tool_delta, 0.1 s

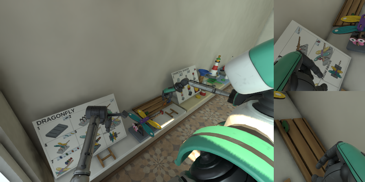R 267 594 855, -2 100 1, -93 -3 37, 5, tips 15 32 124, 16 61 125, 6 44 74, -10 40 66, -21 39 60. L -124 506 457, 0 100 0, 5 0 -100, 6, tips 15 -32 124, 15 -62 126, 6 -44 74, -10 -40 66, -21 -39 60. Base. Camera 1498, 2 51 86, 100 -4 0

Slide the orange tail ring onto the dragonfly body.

R480499505501499519499t500500500i500500500m500500500r500500500l500500500 L500500500500500500499t500500500i500500500m500500500r500500500l500500500
